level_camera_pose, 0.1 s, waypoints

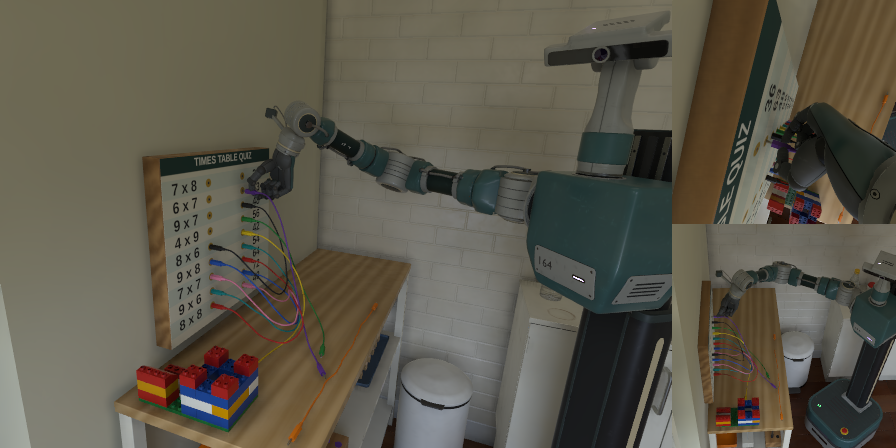R -199 185 934, -69 60 -40, 23 71 67, 0, tips 17 35 107, 19 56 109, 6 44 65, -10 42 58, -21 41 53. Base. Camera 511, 1 26 97, 100 -5 0
R450546484431560460523571567000t500500500i500500500m500500500r500500500l500500500 B500500500

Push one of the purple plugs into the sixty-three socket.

Rt503521487i504481486m500501500r500501498l500501499
